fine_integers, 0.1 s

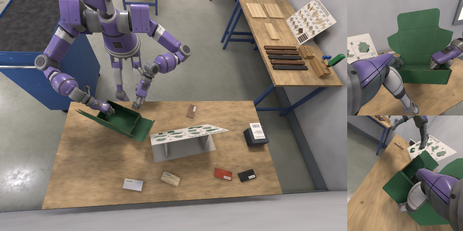R 500 -60 68, 2 9 -100, 29 95 9, 30, tips 15 16 124, 15 78 126, 6 44 74, -10 41 66. L 460 125 171, 2 -46 -89, -99 10 -7, 96, tips 15 22 117, 21 -115 118, 4 -116 120, -13 -116 116. Base. Camera 1019 259 1039, -44 10 -89, 8 99 8
50006,-5971,6805,4683,30938,1461,2996,1481,1578,12401,1497,7768,12551,624,4380,7442,-995,4057,6613,46005,12512,17135,18539,-20824,5321,9600,1514,2192,11749,2084,-11479,11846,372,-11588,11954,-1255,-11646,11610,0,0,0

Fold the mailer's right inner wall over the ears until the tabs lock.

49998,-6350,6755,4614,30938,1478,2571,1351,2004,12415,1489,7788,12551,635,4309,7442,-995,4054,6560,45986,12501,17099,18538,-20823,5320,9600,1472,2148,11773,2074,-11428,11850,304,-11548,11936,-1196,-11632,11605,0,1,2
